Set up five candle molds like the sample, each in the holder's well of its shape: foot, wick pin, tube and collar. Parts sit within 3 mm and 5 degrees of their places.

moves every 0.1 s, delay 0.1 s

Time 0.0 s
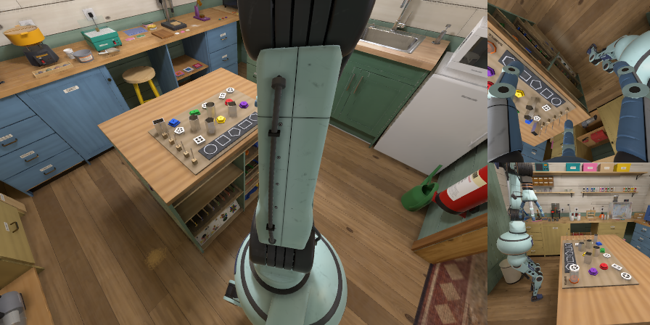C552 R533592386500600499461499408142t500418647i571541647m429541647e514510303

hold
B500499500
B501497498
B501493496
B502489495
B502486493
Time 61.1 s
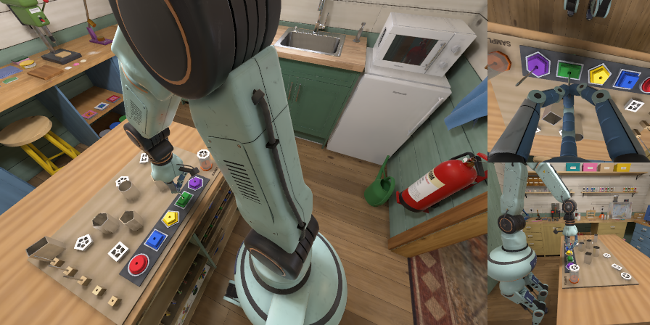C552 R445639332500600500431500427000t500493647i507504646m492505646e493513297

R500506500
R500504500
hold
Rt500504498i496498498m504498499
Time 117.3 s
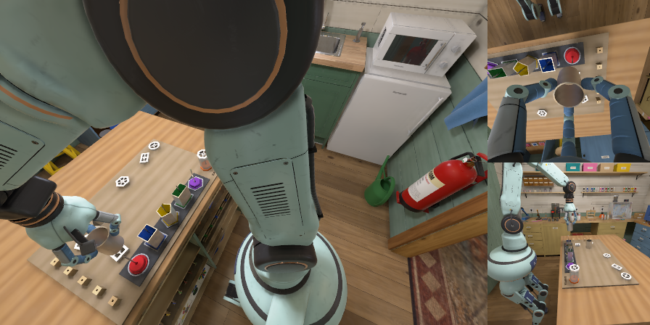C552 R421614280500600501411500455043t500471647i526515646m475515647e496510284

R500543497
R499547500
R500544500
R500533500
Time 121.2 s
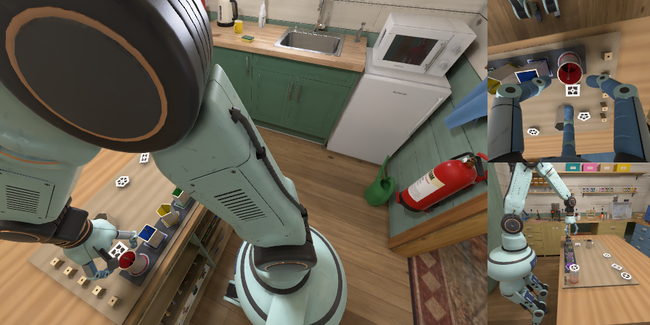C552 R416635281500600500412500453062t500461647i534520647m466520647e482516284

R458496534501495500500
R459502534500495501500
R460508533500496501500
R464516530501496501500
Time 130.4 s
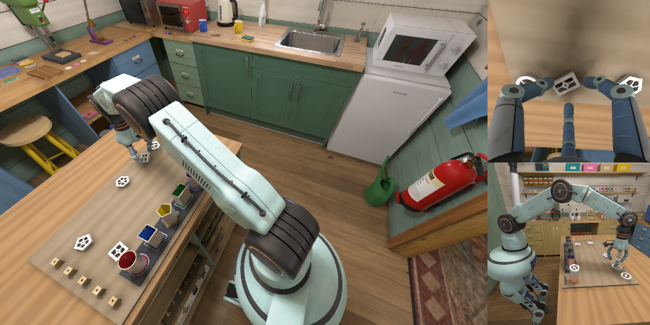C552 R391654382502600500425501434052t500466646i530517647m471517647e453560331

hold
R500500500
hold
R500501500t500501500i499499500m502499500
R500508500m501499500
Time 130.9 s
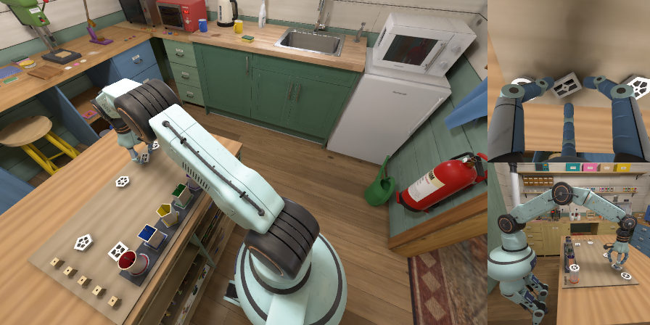C552 R391657382501600500424501435052t500466646i530517647m471517647e453562331

R499515499
R499516499
R500511500
R500505500
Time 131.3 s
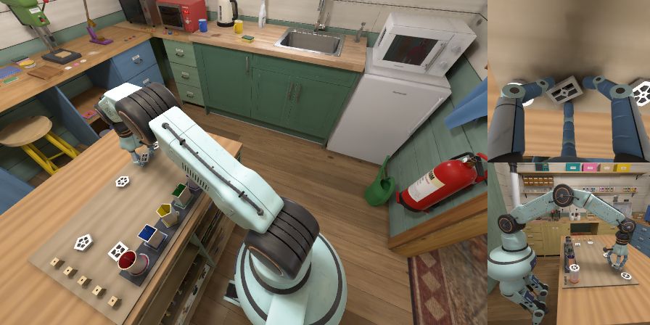C552 R390662382501600500424501435050t500467646i529516646m471516647e452564332

hold
hold
R500500500500499500500t500505500i496498500m505497500
R500501500
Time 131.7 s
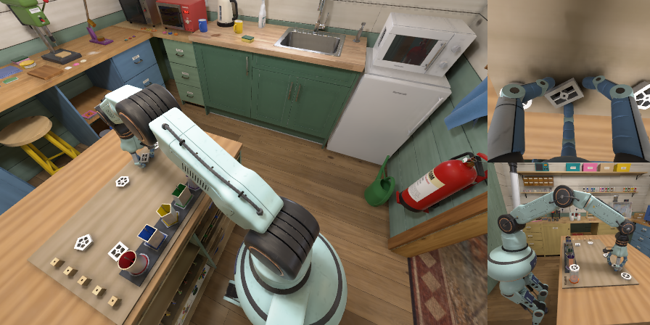C552 R390663382501600500425501434048t500468646i528516646m472516647e452565332

Rt500505500i496498500m505497500
Rt500505500i496498500m504498500
Rt500502500i498499500m501499500
R500499500t500504498i495497498m507496497
R501493500t500508497i490494496m512493495
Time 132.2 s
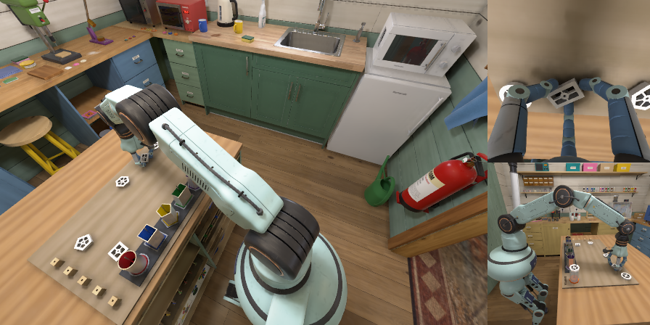C552 R390663382501600500425500434039t500473647i524514647m476514647e452565332

R502484499500501500500t500511496i486492494m516490493
R506473494500504500500t500509497i490495496m512492495
R512465488500507500500t500507498i493497497m509493496
R519462482500509500500
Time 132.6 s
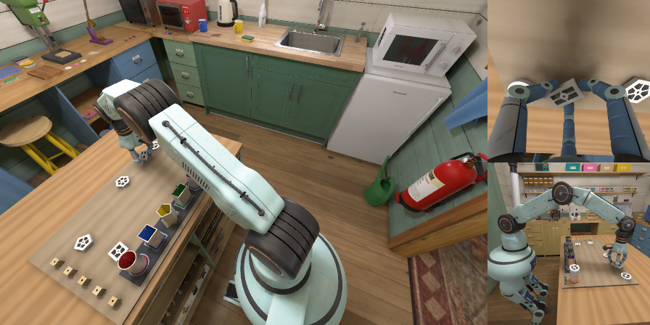C552 R392655380501600500422500437035t500474646i521512645m478513646e455555329

R524463476500510500500t500507497i492497497m510493495
R528467472499510499500t500509497i491496497m511492495
R531471471499510499500t500510496i489495496m513491494
R533474469500511499500t500511496i489494495
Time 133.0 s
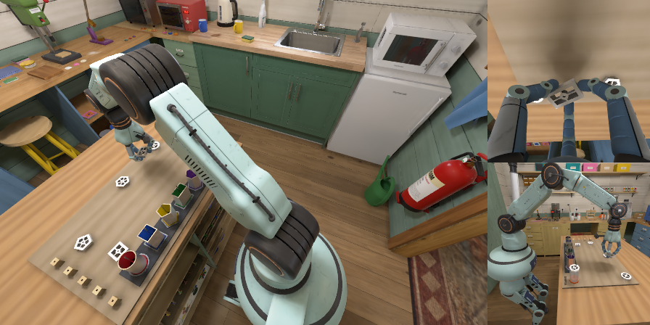C552 R403640370500600500414500449035t500474646i521512645m478513646e466536320

R533478468500511499500
R534480466499510500500
R535483466499510500500
R537486465499510499500
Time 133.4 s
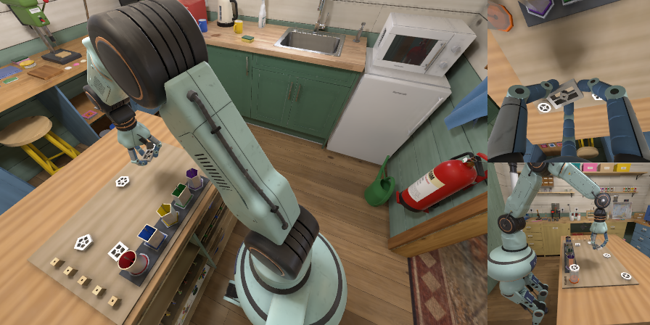C552 R418630356500600500407500463034t500474646i521512645m478513646e479522308

R537490465499510499500
R536494465499510499500i489495496m513490494
R536499465499510499500
R532507470499509499500
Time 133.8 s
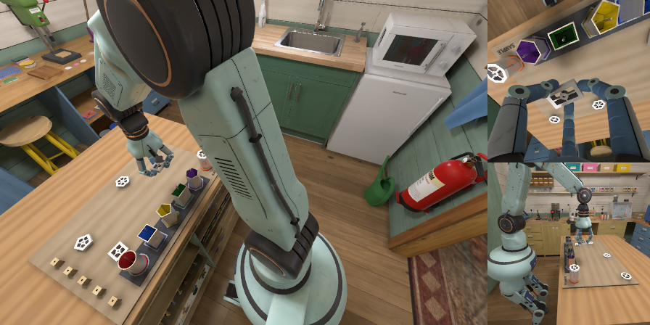C552 R432626342500600500403500476034t500474646i521512645m478513646e489515299

R526514475500508499500
R515517485500506500500t500509497i492496497m511491495
R507516493t500507498i494497498m509492496
R502510498
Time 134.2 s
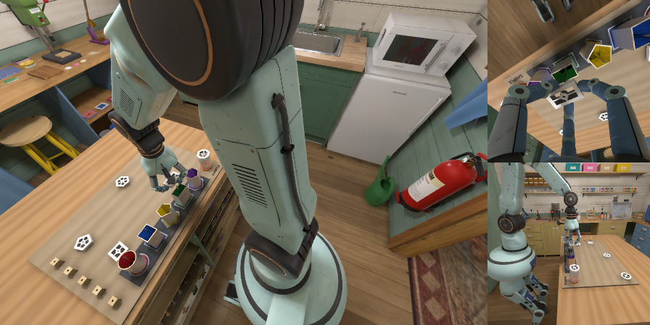C552 R443631331500600501401500488035t500474646i521512645m478513646e496511294

R500503500499500499500t500507497
Rm509493496
R500500500
hold
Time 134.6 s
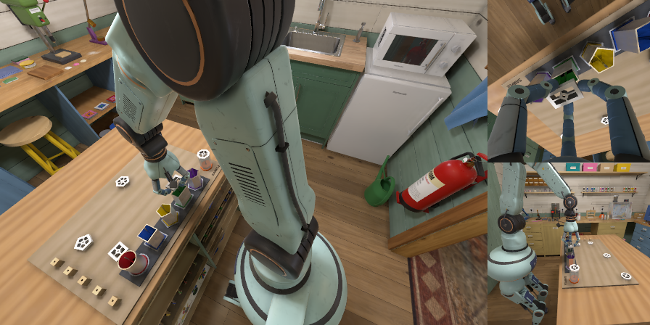C552 R443634331501600500401501489035t500473646i521512646m477512646e495512294

R500502499500499499500
R499504498500498499500
R499505498
R500505500
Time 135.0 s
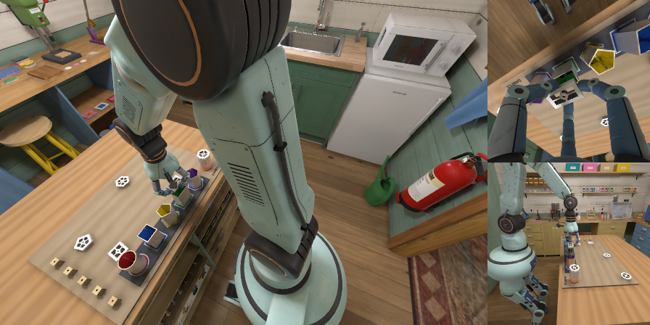C552 R443635330502600500401502487035t500473646i521512646m477512646e494512295

R501506500
R500506500
R500505500
R501505499
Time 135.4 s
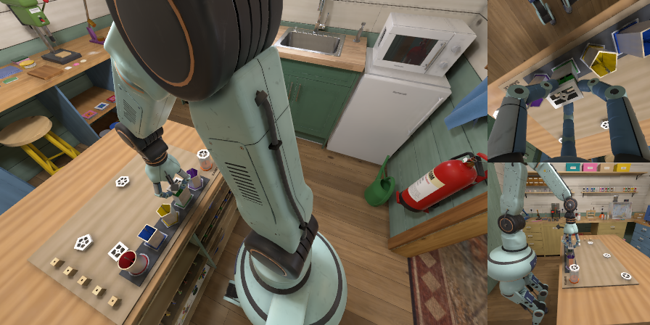C552 R443637330502600500401502487035t500473646i521512646m477512646e493513296

R502505499
R502505499
R502505499
R502506499
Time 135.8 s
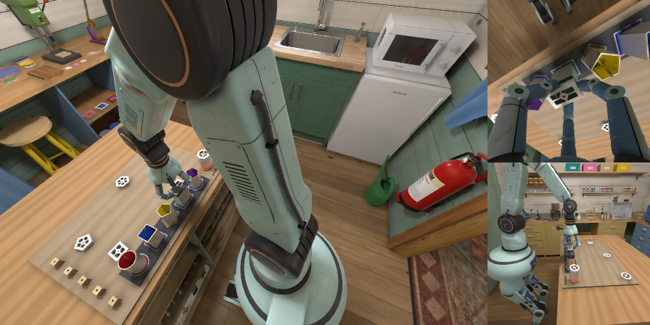C552 R444639330502600500401502487035t500473646i521512646m477512646e492513296

R501506500
R500506500
R499505499
R500505499
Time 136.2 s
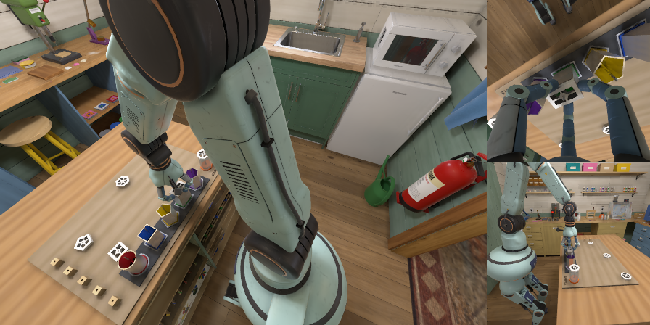C552 R445642330502600500401502487035t500473646i521512646m477512646e490514297

Ri495497498m509492496
R500501500
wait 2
Rt500504499i497499499m505496498
R500499500t500501500i499500500m501500500
Rt500498500i502501500m498501500
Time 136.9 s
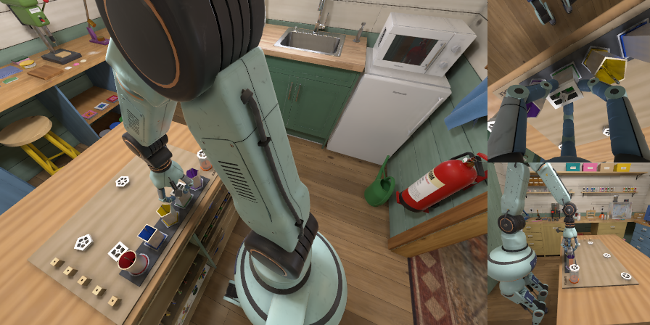C552 R444643329502600500401502487036t500473646i521512646m477513646e490514298

R500499500t500496500i504502500m497502500
R499498500t500496500m497501500
R499497500
R500491500i503502500m497502500
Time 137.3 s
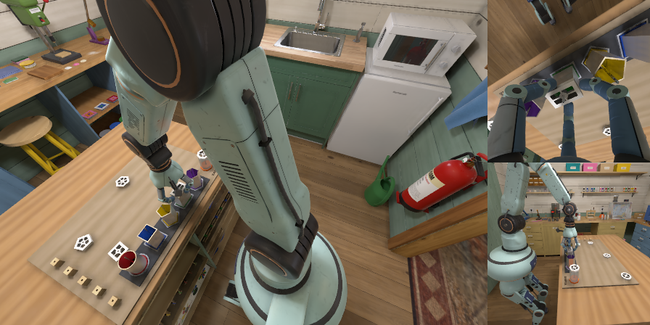C552 R444643329502600500401502487043t500469646i524514646m474514647e490514297

R500483500t500499500
R499473500i503502501
R495467502500499499500
R482470506500496499500
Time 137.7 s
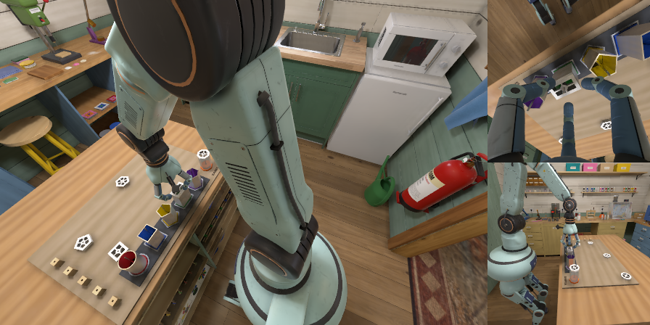C552 R444633330502600500401502487048t500468646i528516646m472516647e496511293

R468478511500495500500
R457488515500494500500
R450497517500493500500
R449504517500493501500
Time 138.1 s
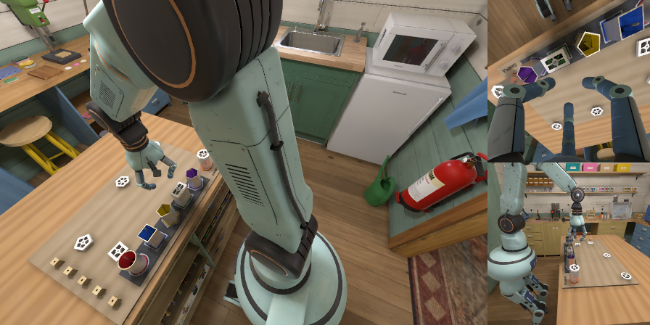C552 R429625335503600500402502479049t500468646i528516647m471516647e487515298

R450509517500493501500
R451513517500493501500
R451517517500493501500
R451521517501493501500
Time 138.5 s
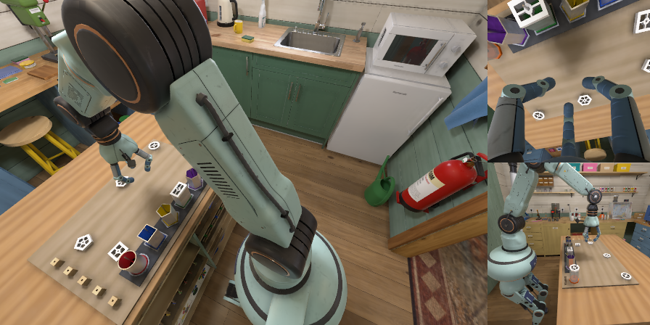C552 R407629342502600500405502469049t500468646i528516647m471516647e470526306

R453524516501493501500
R456529515500493501500
R460533514500493502500
R466537512500493502500
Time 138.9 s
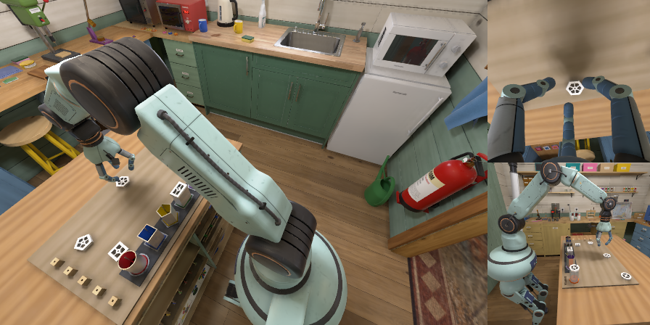C552 R390639348503600500408502460049t500468646i528516647m471516647e458539312

R475538509501494501500
R485533505501496501500
R493522502
R498511501500499501500
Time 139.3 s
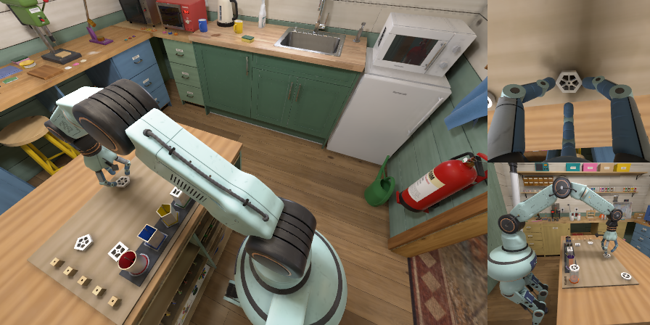C552 R379654352502600500412502452049t500468646i528516647m471516647e448555316

hold
hold
hold
R500503500t500496500i503502500m497502500
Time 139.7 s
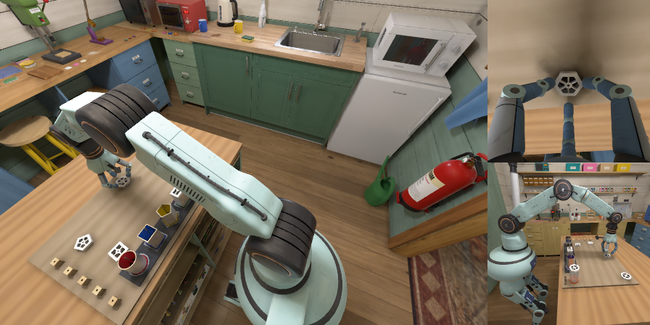C552 R378657352501600500413501451049t500468646i528516647m471516647e447556317

R500506501500501501500
R500509501
R501511500
R501511500
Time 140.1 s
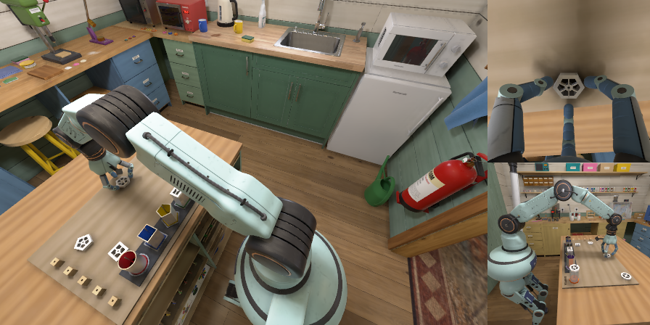C552 R378660353500600500412500452056t500464646i531518647m469518647e446557317

R500510500
hold
hold
hold
